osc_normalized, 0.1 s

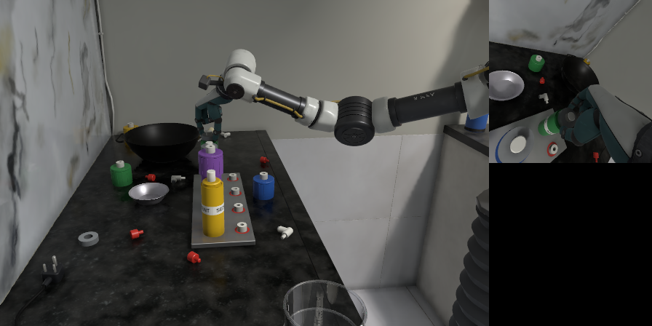R 456 -732 156, 1 -3 -100, 28 -96 3, 24, tips 15 19 124, 15 72 126, 6 45 63, -10 43 56, -22 42 51. Base. Camera 904 256 503, -46 -81 -37, -87 50 0

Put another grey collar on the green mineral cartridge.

[-0.001, 0.004, 0.043, 0.009, 0.013, 0.021, 0.25, 0.000, -0.018, 0.000, 0.000, 0.024, -0.003, 0.000, -0.003, 0.019, 0.000, -0.010, 0.010, 0.001, -0.009, 0.019, 0.000, 0.000, 0.000]
